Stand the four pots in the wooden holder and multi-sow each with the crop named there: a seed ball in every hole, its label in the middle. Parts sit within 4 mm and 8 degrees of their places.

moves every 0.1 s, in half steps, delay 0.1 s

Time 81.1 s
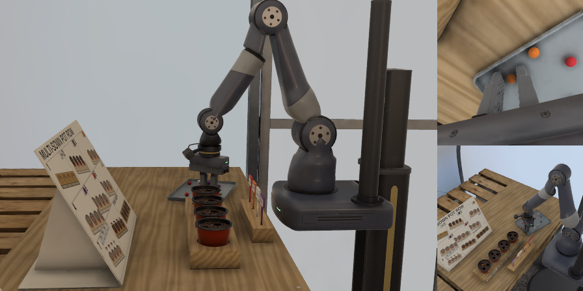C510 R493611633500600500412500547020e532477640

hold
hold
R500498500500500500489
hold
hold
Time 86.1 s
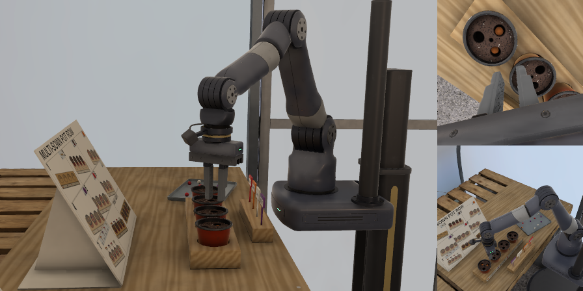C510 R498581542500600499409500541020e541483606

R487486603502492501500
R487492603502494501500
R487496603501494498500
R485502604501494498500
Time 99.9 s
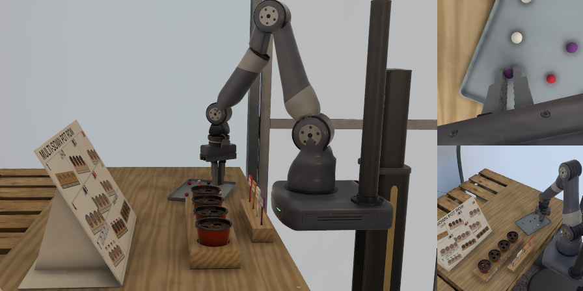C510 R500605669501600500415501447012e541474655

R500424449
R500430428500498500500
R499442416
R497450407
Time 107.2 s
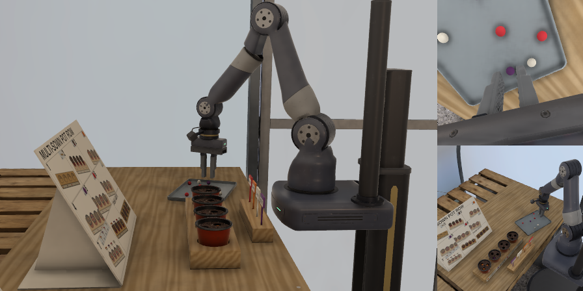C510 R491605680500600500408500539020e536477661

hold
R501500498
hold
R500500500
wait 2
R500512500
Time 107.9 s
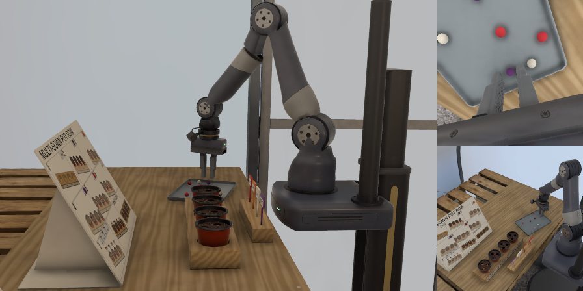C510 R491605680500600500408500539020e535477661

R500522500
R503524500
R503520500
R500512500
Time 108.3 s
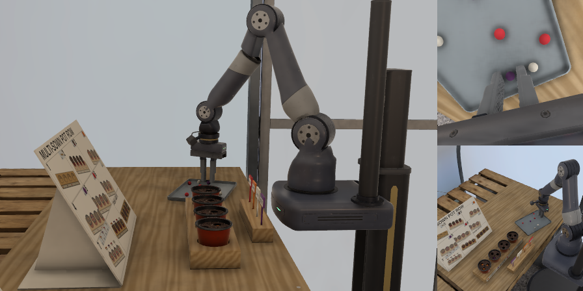C510 R492610680500600500408500539020e532479663

hold
hold
hold
R502498501500500500489
hold
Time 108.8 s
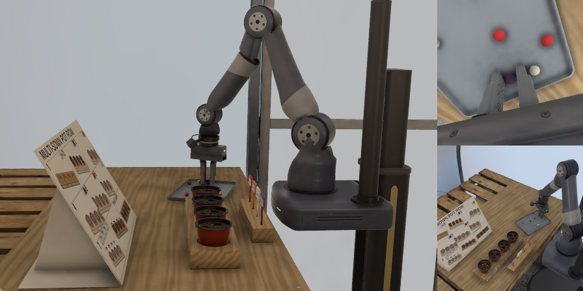C510 R491611680500600500408500539019e531479663

hold
hold
R500486497
R501464496
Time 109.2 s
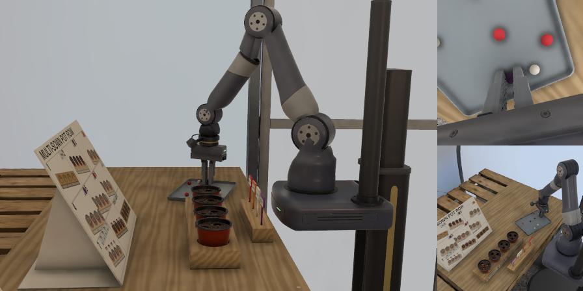C510 R491611680500600500408500539011e531479663

R502442483
R502426459
R503426433
R505434416
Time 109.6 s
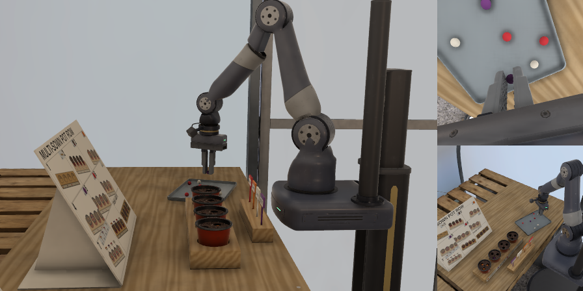C510 R491599675500600500408500539011e541474657

R504446408498502499500
R504456405
R505460398
R505466395
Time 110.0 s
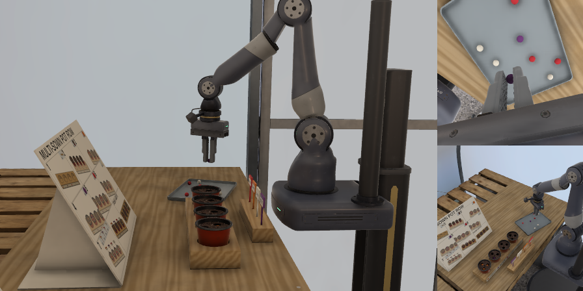C510 R493585653500600501408500540011e556470646

R503472396497502500500
R502476395
R505480392
R505482392
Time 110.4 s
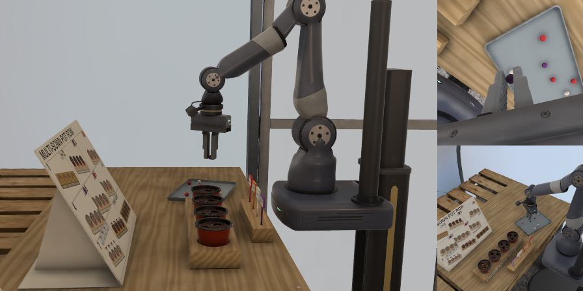C510 R494579630500600501409500541011e560469643

R503486394498502499500
R503490394
R503492391
R505494392
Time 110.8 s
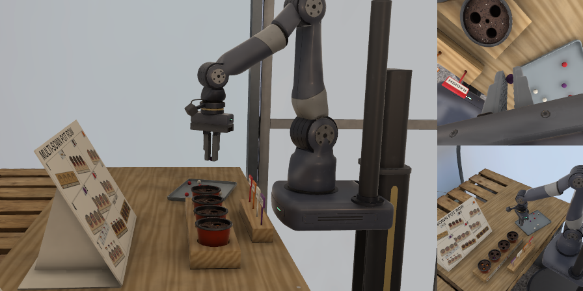C510 R495576607500600501409500541011e556470638

R505498392
R503504394497502500500
R503508391
R503512394
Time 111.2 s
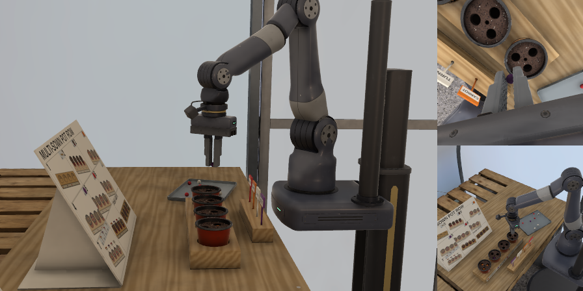C510 R496576583500600501409500542011e550473628

R503520394
R503528394
R504542408
R503560428
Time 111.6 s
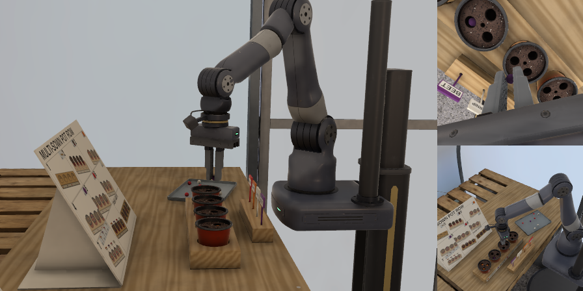C510 R498581560500600501409500542011e543479613

R501562456
R500552482
R500532497
hold
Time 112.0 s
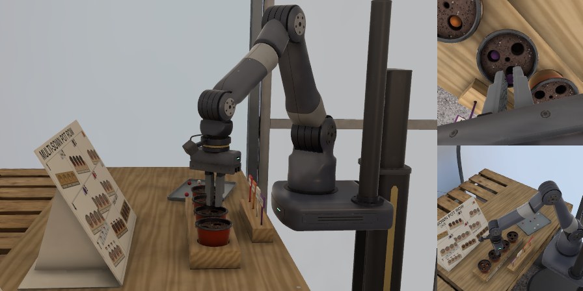C510 R498592552500600501409500542011e539484606

R500502503500502500500
hold
hold
R502500501500500500509
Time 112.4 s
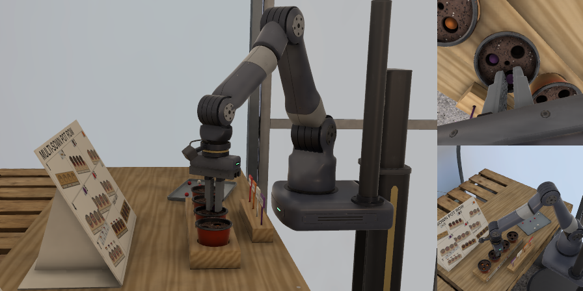C510 R498594552500600500410500543011e539484605

hold
hold
hold
R502486504
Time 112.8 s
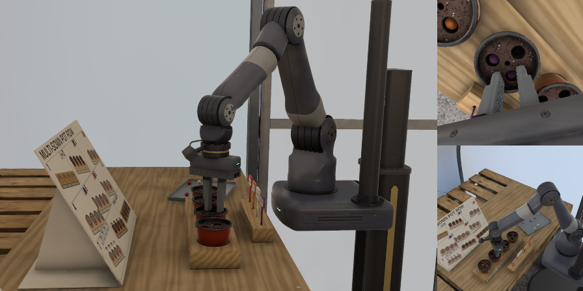C510 R498594552500600501410500543020e539484605

R499464507
R497448524498502499500
R495444554500506500500
R494450580500514500500
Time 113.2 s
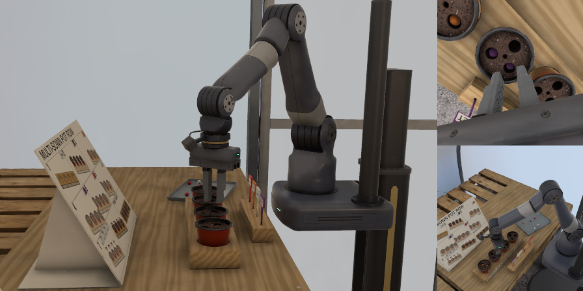C510 R497586555501600500410500544020e542480612

R492464591500522500500
R489476600500528500500
R489486603500530500500
R490492606500530500500
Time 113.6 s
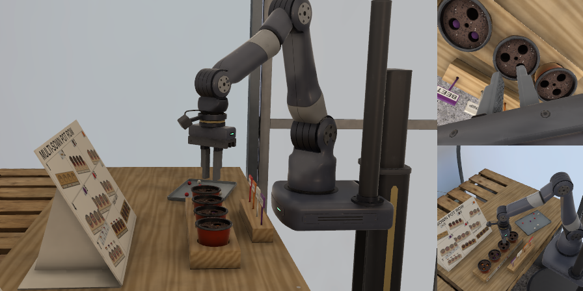C510 R495579573500600500418500557020e546475623

R491498604502530501500
R490502606502530501500
R490506606501530498500
R488510604501530498500
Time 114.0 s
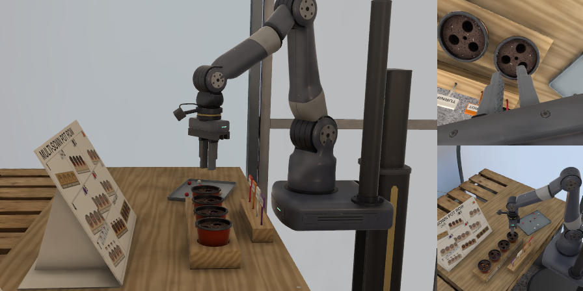C510 R492579599500600499435501576020e552471635

R488514604502530501500
R490518606502530501500
R491520601502530501500
R489526600502530501500
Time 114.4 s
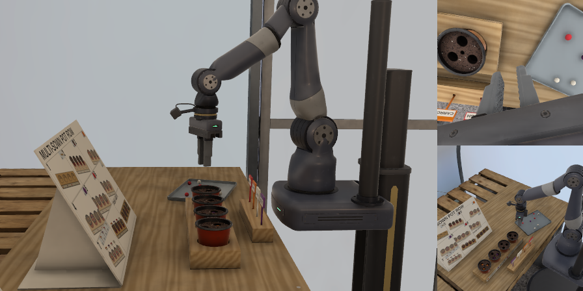C510 R490582621500600499455501589020e553471641

R488530599503530500500
R489538597501530498500
R490546596500530500500
R491554586502524501500
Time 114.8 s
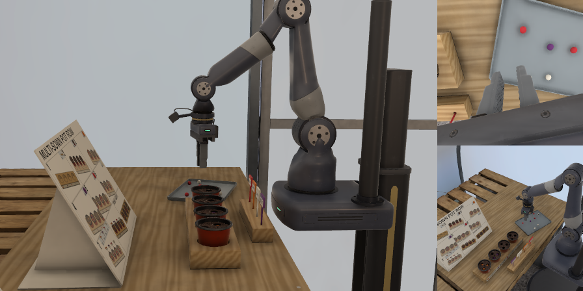C510 R487589642500600499477501597020e546472646

R492564573503516500500
R493562553503510500500
R496552529
R499532510
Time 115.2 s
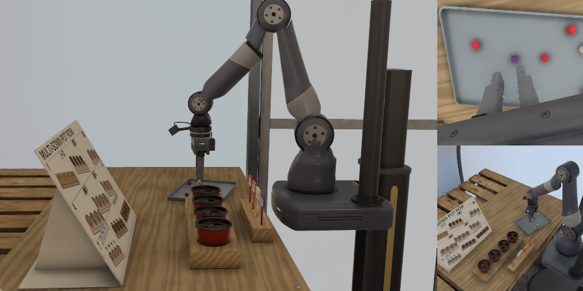C510 R485602656501600500488500599020e534476650

R500514503
hold
hold
R500512500
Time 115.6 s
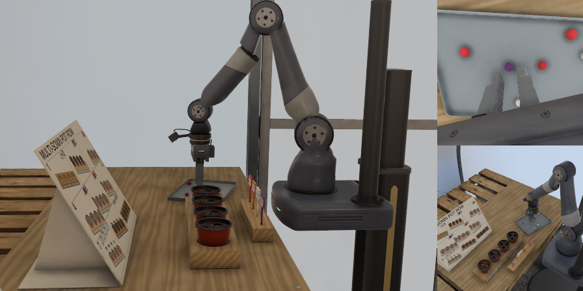C510 R485605657500600500488500599020e533477651

R500524500
R502526501
R502520501
R500510500
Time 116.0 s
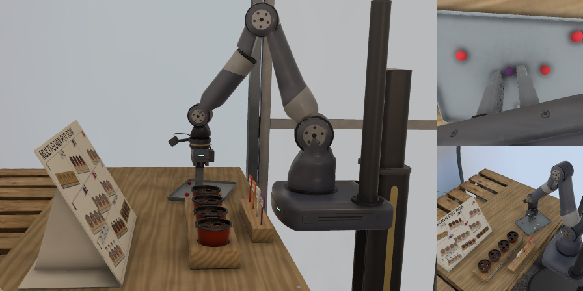C510 R485610657500600500488500599020e528479651

R500502500
hold
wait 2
R502500501499500502489
hold
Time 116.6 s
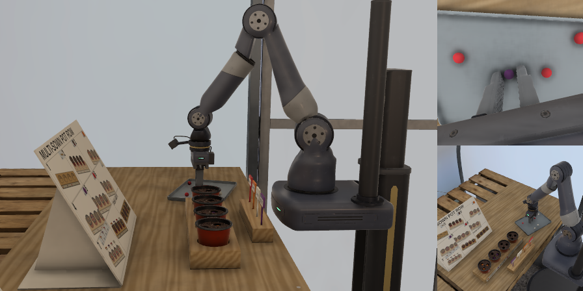C510 R485611657500600500488500599020e528479651

hold
hold
R501494498
R500474497500500500497
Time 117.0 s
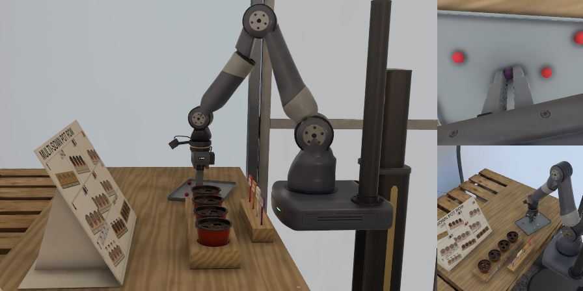C510 R485610657500600500488500599012e528479651

R501450490
R504430469
R504422445
R504430423500502500500
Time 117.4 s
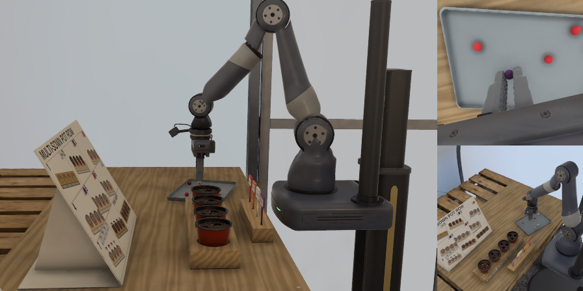C510 R485597650499600500488500599012e541474647

R506440409
R505452403
R505458398
R506466396498502499500
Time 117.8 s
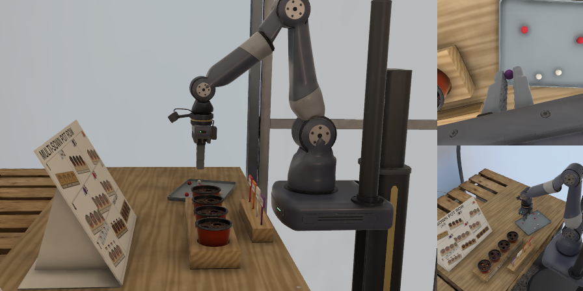C510 R487585629499600501489499599012e550471641

R506472393
R506478393
R505480392
R506484391497502500500
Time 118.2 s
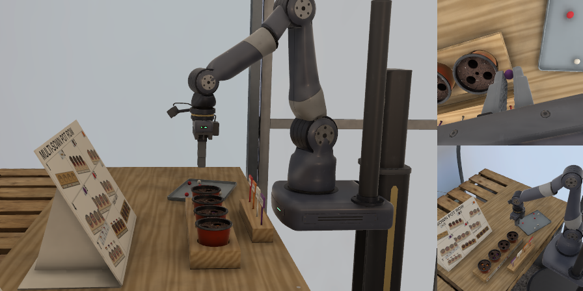C510 R488579605499600501490499599012e550472636

R506488391
R505494392
R506498391498502499500
R506502391
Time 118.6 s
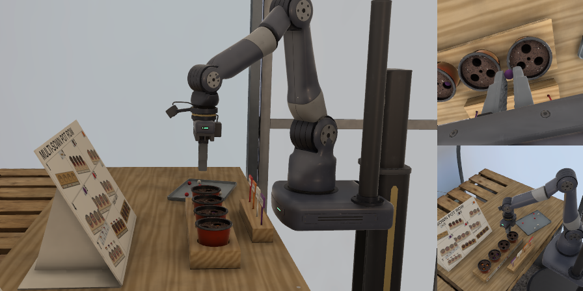C510 R490578581500600501491499600012e546474626

R505508392
R506518393
R506528399
R503544415497502500500
